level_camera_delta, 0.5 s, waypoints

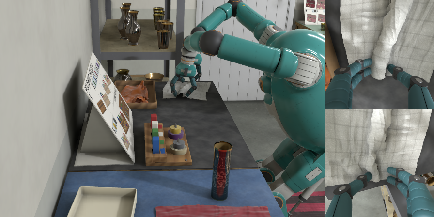R 136 640 1912, -17 99 1, -98 -17 7, 32, tips 0 -25 146, 12 24 147, -12 24 147. L 95 641 1719, -14 99 0, 99 14 -7, 32, tips 0 25 145, 12 -24 147, -12 -24 147. Base. Camera 661, 1 38 92, 100 -1 0

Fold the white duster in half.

R500505500499500483499t500502499i500499500m500499500 L499501500500500497499t500500501i500499500m500499500 B500500500
